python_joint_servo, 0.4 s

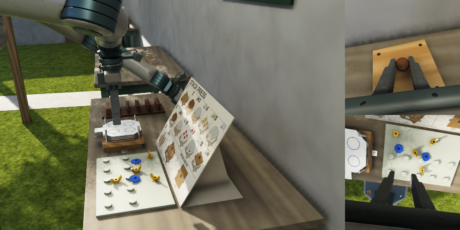R joints 84 36 -110 122 72 -73 90, 469 -144 193, 0 0 -100, 0 -100 0, 40. L joints 55 19 -87 47 13 -28 75, 875 218 35, 76 -2 -64, -2 -100 0, 31. Torso joints 917. Base. Camera 451 -1146 596, 19 91 -37, 98 -21 -2
right.servo_j([1.461, 0.622, -1.920, 2.136, 1.257, -1.273, 1.577])
right.gripper.move(0.040)
left.servo_j([0.959, 0.338, -1.520, 0.824, 0.219, -0.485, 1.313])
left.gripper.move(0.031)
torso.move(0.917)
base.move(0.000, 0.000, 0.000)

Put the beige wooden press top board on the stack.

right.servo_j([1.462, 0.623, -1.920, 2.138, 1.256, -1.274, 1.579])
left.servo_j([0.973, 0.447, -1.519, 1.115, 0.196, -0.666, 1.353])
left.gripper.move(0.025)
